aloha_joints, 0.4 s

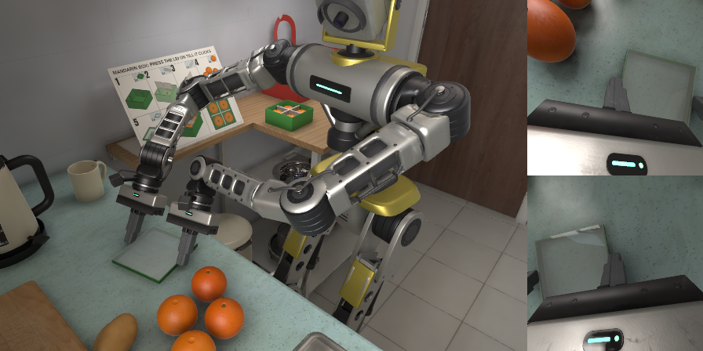R joints 48 54 -69 100 -132 48 26, 522 -222 17, 53 23 -82, 41 -91 1, 0. L joints 62 -10 -93 72 -150 97 109, 457 -79 16, 52 26 -82, 43 -90 -1, 0. Torso joints 412. Base. Camera 717 550 632, -53 -68 -51, -79 61 0
[1.075, -0.177, -1.623, 1.256, -2.621, 1.685, 1.911, 0.00, 0.835, 0.942, -1.200, 1.750, -2.298, 0.844, 0.461, 0.00, 0.412, 0.000, 0.000, 0.000]

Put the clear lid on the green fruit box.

[1.100, -0.193, -1.630, 1.240, -2.597, 1.668, 1.914, 0.00, 0.840, 0.937, -1.199, 1.775, -2.295, 0.860, 0.475, 0.01, 0.412, 0.000, 0.000, 0.000]
